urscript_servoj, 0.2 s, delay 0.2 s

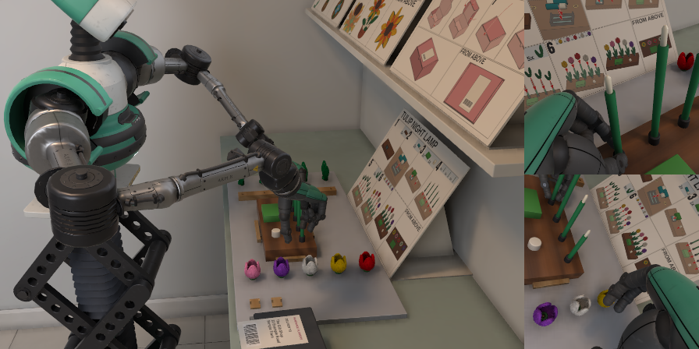R joints 75 67 -77 111 89 -52 -12, 472 -188 155, 0 0 -100, 62 79 0, 47, tips 15 16 125, 24 77 125, 6 78 126, -10 40 66, -21 39 59. L joints 75 66 -104 118 21 -25 99, 464 120 67, 7 -52 -85, -99 5 -11, 0, tips 16 -36 124, 16 -57 125, 7 -45 63, -10 -43 56, -22 -42 51. Torso joints 318. Base. Camera 456 -1187 723, -5 91 -40, 100 4 -2
servoj([1.3033, 1.1777, -1.3439, 1.9359, 1.5543, -0.9150, -0.2055]) # right
rq_move(130) # right
set_thumb([0.015, 0.016, 0.125]) # right
set_index([0.024, 0.077, 0.125]) # right
set_middle([0.006, 0.078, 0.126]) # right
set_ring([-0.010, 0.040, 0.066]) # right
set_little([-0.021, 0.039, 0.059]) # right
servoj([1.3159, 1.1466, -1.8121, 2.0514, 0.3713, -0.4308, 1.7328]) # left
rq_move(254) # left
set_thumb([0.016, -0.036, 0.124]) # left
set_index([0.016, -0.057, 0.125]) # left
set_middle([0.007, -0.045, 0.063]) # left
set_ring([-0.010, -0.043, 0.056]) # left
set_little([-0.022, -0.042, 0.051]) # left
set_torso([0.318])
set_base([0.000, 0.000, 0.0000])

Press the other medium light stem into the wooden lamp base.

set_thumb([0.016, 0.015, 0.125]) # right
set_middle([0.006, 0.079, 0.125]) # right
set_little([-0.021, 0.040, 0.058]) # right
servoj([1.3169, 1.1464, -1.8121, 2.0508, 0.3725, -0.4307, 1.7320]) # left
rq_move(237) # left
set_thumb([0.017, -0.030, 0.124]) # left
set_index([0.016, -0.063, 0.125]) # left
set_middle([0.007, -0.044, 0.065]) # left
set_ring([-0.010, -0.042, 0.057]) # left
set_little([-0.021, -0.041, 0.052]) # left
set_base([0.000, 0.000, 0.0001])
